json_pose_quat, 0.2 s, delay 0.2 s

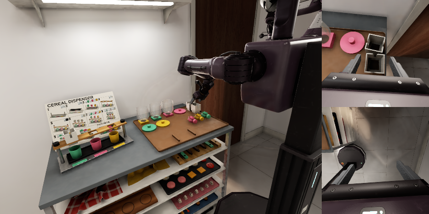R 361 -470 1210, 0 0 -100, 7 -100 0, 110. L 629 -22 903, 64 0 -77, 0 -100 0, 74. Base. Camera -355 761 1355, 84 -40 -36, -46 -89 -8
{"right": {"position": [0.361, -0.470, 1.210], "rotation": [0.001, -0.999, -0.034, -0.001], "gripper": 0.110}, "left": {"position": [0.629, -0.022, 0.903], "rotation": [0.001, -0.940, 0.000, -0.341], "gripper": 0.074}, "base": [0.000, 0.000, 0.000]}

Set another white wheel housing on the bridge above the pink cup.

{"right": {"rotation": [0.000, -0.999, -0.034, 0.000]}, "left": {"position": [0.628, -0.022, 0.870]}}
